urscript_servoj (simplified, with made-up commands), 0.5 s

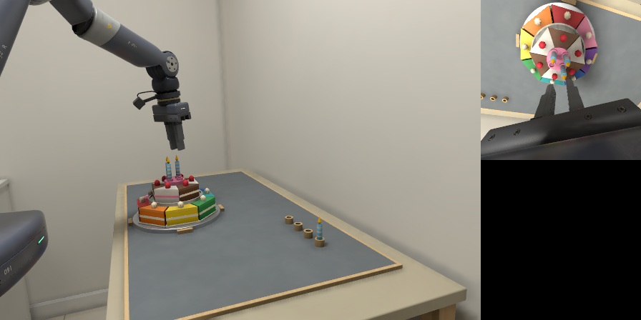R joints -46 41 71 -1 61 6, 440 391 219, 9 8 -99, -65 76 0, 22. Torso joints 548. Base. Camera 484 -577 348, 14 97 -19, 99 -15 -5
servoj([-0.8041, 0.7196, 1.2399, -0.0160, 1.0621, 0.1072])
rq_move(204)
set_torso([0.548])
set_base([0.000, 0.000, 0.0000])

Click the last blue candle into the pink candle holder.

servoj([-0.5711, 0.7682, 1.1805, 0.0196, 1.0758, -0.1683])
set_base([0.000, 0.000, -0.0001])
